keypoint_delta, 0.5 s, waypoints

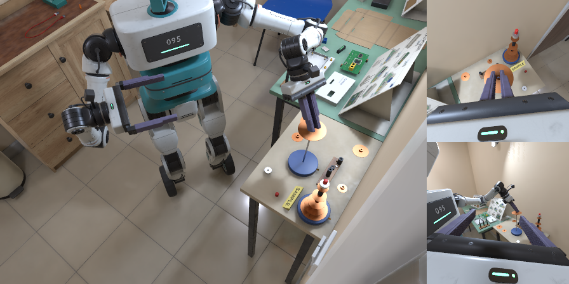R -190 678 641, 94 7 33, 30 24 -92, 128. L 254 833 628, 28 83 -48, -86 0 -51, 13. Base. Camera 1074, -6 82 57, 100 8 0

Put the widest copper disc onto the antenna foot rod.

R500500500500500501500500500 L501635500511499506489499493 B500500500
